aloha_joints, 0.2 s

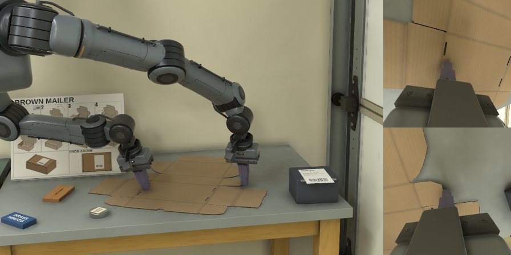R joints 74 17 -122 31 -42 21 90, 677 -294 840, 20 10 -97, 49 -87 1, 0. L joints 20 -2 -62 81 14 -82 80, 443 -98 838, 36 0 -93, 49 -85 18, 0. Torso joints 512. Base. Camera -609 -1456 1471, 65 71 -26, 73 -68 -3
[0.351, -0.040, -1.084, 1.406, 0.239, -1.435, 1.394, 0.00, 1.293, 0.294, -2.126, 0.537, -0.738, 0.370, 1.579, 0.00, 0.512, 0.000, 0.000, 0.000]

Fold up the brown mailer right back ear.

[0.340, -0.036, -1.089, 1.386, 0.237, -1.420, 1.396, 0.00, 1.339, 0.360, -2.079, 0.684, -0.774, 0.298, 1.591, 0.00, 0.511, 0.000, 0.000, 0.000]
